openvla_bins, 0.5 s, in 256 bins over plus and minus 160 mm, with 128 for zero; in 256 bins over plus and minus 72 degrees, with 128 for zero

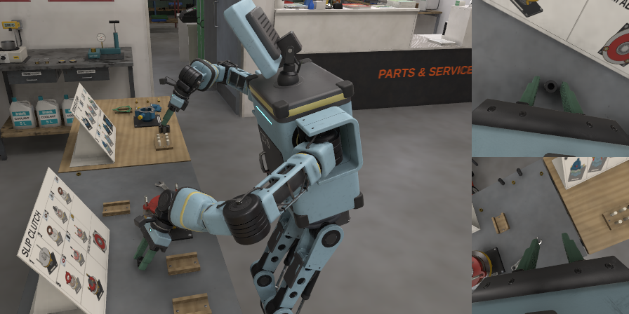R -286 -151 1655, -53 77 36, -4 -44 90, 45. L -289 315 1238, -50 86 13, -48 -40 78, 42. Base. Camera 855, 2 -90 -44

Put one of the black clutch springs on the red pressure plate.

128 128 128 128 128 128 105 128 126 127 128 128 128 34 128 128 128
